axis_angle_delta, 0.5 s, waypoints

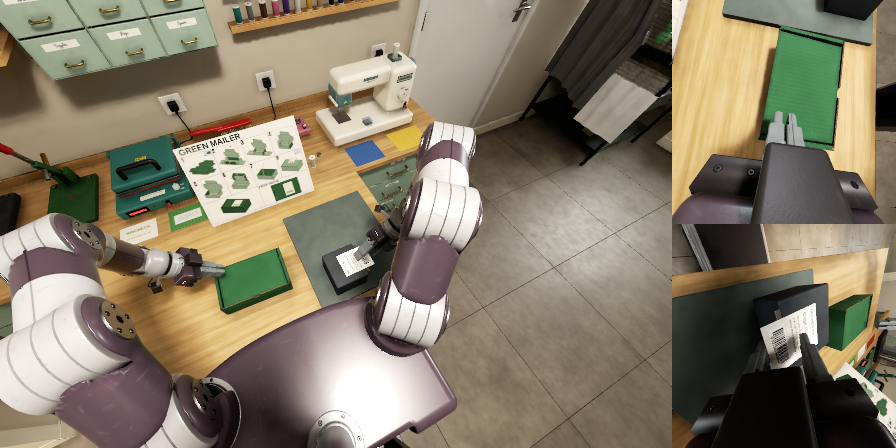R 303 -269 94, -1 64 -76, 0 76 64, 44. L 440 159 113, -3 -58 -81, -100 4 1, 6. Base. Camera 6 -31 869, 48 -23 -84, -43 -90 0

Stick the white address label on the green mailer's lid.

right position: 0.1 0.4 2.3; rotation: 0.73 -0.64 -0.22 0.4; gripper: 3.6
left position: 0.0 0.0 0.0; rotation: -0.97 -0.24 0.00 0.1; gripper: 0.8
base: 0.0 0.0 0.0
